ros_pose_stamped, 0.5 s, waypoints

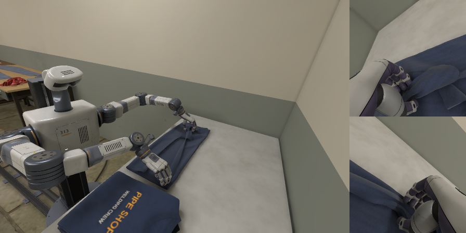R 600 153 30, 27 4 -96, 95 14 27, 29, tips 15 24 124, 21 68 125, 4 68 125, -13 67 122, -28 69 110. L 461 621 38, 10 5 -99, -89 -45 -11, 27, tips 15 -26 124, 21 -68 125, 4 -68 125, -13 -69 122, -28 -70 109. Base. Camera 927 -287 615, -50 75 -42, 81 59 8
right_pose: {position: {x: 0.6003, y: 0.1527, z: 0.0298}, orientation: {x: 0.649, y: 0.748, z: 0.104, w: 0.091}}
right_gripper: {position: 0.0287}
right_thumb: {thumb_x: 0.0146, thumb_y: 0.0242, thumb_z: 0.1241}
right_index: {index_x: 0.0209, index_y: 0.0678, index_z: 0.1251}
right_middle: {middle_x: 0.0040, middle_y: 0.0680, middle_z: 0.1248}
right_ring: {ring_x: -0.0127, ring_y: 0.0671, ring_z: 0.1218}
right_little: {little_x: -0.0275, little_y: 0.0692, little_z: 0.1096}
left_pose: {position: {x: 0.4606, y: 0.6212, z: 0.0381}, orientation: {x: -0.850, y: 0.524, z: -0.030, w: 0.047}}
left_gripper: {position: 0.0274}
left_thumb: {thumb_x: 0.0151, thumb_y: -0.0258, thumb_z: 0.1243}
left_index: {index_x: 0.0211, index_y: -0.0680, index_z: 0.1253}
left_middle: {middle_x: 0.0039, middle_y: -0.0683, middle_z: 0.1251}
left_ring: {ring_x: -0.0127, ring_y: -0.0687, ring_z: 0.1217}
left_little: {little_x: -0.0276, little_y: -0.0703, little_z: 0.1093}
base: {forward: 0.0000, left: 0.0000, turn_left: 0.000}

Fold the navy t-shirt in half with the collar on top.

right_pose: {position: {x: 0.5949, y: 0.1526, z: 0.0392}, orientation: {x: 0.655, y: 0.753, z: -0.051, w: -0.045}}
right_gripper: {position: 0.0442}
right_thumb: {thumb_x: 0.0149, thumb_y: 0.0178, thumb_z: 0.1240}
right_index: {index_x: 0.0210, index_y: 0.0767, index_z: 0.1252}
right_middle: {middle_x: 0.0040, middle_y: 0.0767, middle_z: 0.1249}
right_ring: {ring_x: -0.0127, ring_y: 0.0772, ring_z: 0.1218}
right_little: {little_x: -0.0276, little_y: 0.0791, little_z: 0.1097}
left_pose: {position: {x: 0.4559, y: 0.6189, z: 0.0437}, orientation: {x: -0.848, y: 0.523, z: 0.044, w: -0.076}}
left_gripper: {position: 0.0437}
left_thumb: {thumb_x: 0.0150, thumb_y: -0.0173, thumb_z: 0.1242}
left_index: {index_x: 0.0211, index_y: -0.0752, index_z: 0.1252}
left_middle: {middle_x: 0.0040, middle_y: -0.0754, middle_z: 0.1249}
left_ring: {ring_x: -0.0127, ring_y: -0.0773, ring_z: 0.1216}
left_little: {little_x: -0.0275, little_y: -0.0784, little_z: 0.1093}
